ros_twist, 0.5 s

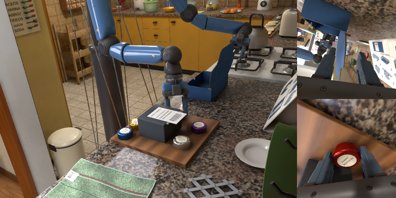R 481 -282 36, 19 -24 -95, 78 63 0, 55. L 544 225 127, 6 -92 -39, 99 12 -12, 44. Base. Camera 921 -1085 542, -52 74 -43, 83 55 -8

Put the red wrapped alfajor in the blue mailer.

right_twist: {linear: {x: 0.000, y: 0.005, z: 0.064}, angular: {x: 0.00, y: 0.00, z: 0.01}}
right_gripper: {position: 0.052}
left_twist: {linear: {x: 0.000, y: 0.000, z: 0.000}, angular: {x: 0.00, y: 0.00, z: 0.00}}
left_gripper: {position: 0.044}
cmd_vel: {linear: {x: 0.000, y: 0.000}, angular: {z: 0.000}}
